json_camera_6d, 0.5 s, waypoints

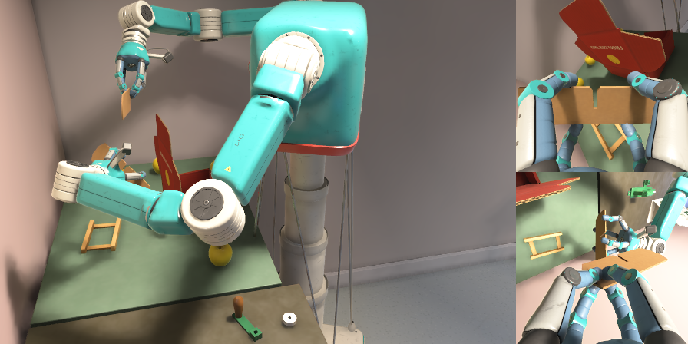R -316 -195 1119, -1 97 -26, -58 -22 -79, 1, tips 0 -7 122, 7 0 123, 0 8 123, -7 0 123. L -319 8 1068, 14 -5 99, 99 -3 -14, 79, tips 0 47 123, 45 0 123, 0 -45 123, -46 0 124. Base. Camera 733, 0 -89 -46
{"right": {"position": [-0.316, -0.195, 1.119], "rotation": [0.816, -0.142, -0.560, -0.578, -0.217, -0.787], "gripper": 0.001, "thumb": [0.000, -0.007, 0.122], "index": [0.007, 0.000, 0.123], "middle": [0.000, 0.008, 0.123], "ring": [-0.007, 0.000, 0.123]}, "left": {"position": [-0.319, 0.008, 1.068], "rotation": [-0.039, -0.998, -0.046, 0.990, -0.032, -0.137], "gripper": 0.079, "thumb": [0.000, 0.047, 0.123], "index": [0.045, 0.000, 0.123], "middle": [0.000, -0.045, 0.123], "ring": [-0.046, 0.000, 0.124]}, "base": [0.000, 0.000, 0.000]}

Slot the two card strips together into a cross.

{"right": {"position": [-0.316, -0.195, 1.119], "rotation": [0.816, -0.142, -0.561, -0.578, -0.217, -0.787], "gripper": 0.000, "thumb": [0.000, 0.012, 0.109], "index": [-0.022, 0.000, 0.097], "middle": [-0.001, -0.023, 0.096], "ring": [0.022, -0.001, 0.100]}, "left": {"position": [-0.306, -0.030, 1.040], "rotation": [-0.514, -0.816, -0.263, 0.855, -0.514, -0.075], "gripper": 0.064, "thumb": [0.000, 0.045, 0.123], "index": [0.042, 0.003, 0.123], "middle": [0.000, -0.042, 0.123], "ring": [-0.042, 0.003, 0.123]}, "base": [0.000, 0.000, 0.000]}
